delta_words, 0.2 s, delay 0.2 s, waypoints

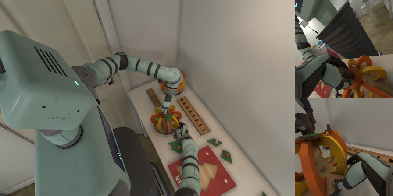R 85 906 437, -60 61 52, 65 -1 76, 28, tips 14 11 104, 13 67 106, 6 37 62. L 32 778 484, -1 100 1, 34 0 94, 29, tips 12 -19 104, 20 -61 105, 5 -60 105. Base. Camera 936, -8 80 59, 100 10 0

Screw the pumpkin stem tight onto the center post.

R left 1 down 6 near 1 tipaway 0 close 15t492503499i498498500m500500499 L right 0 ccw 54 open 3t500502500i500500500m500499500 B500500500
